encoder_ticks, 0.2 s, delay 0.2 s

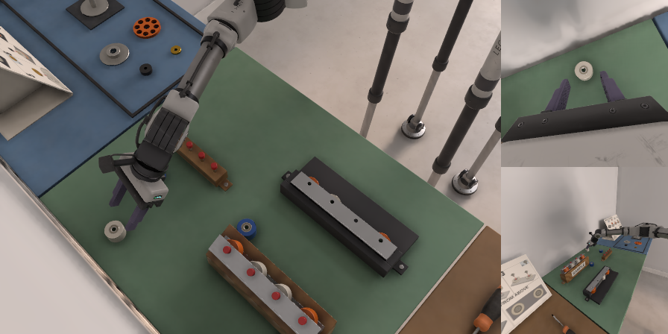R joints 29 83 -92 65 61 -53 -141, 1020 45 60, 62 4 -78, 9 -100 2, 57. Torso joints 633. Base. Camera 990 577 986, -23 -45 -86, -86 51 -4
2382,2993,999,2782,2737,1441,440,57,633,0,0,2048

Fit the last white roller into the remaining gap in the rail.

2366,2985,999,2753,2738,1452,429,57,633,0,0,2048
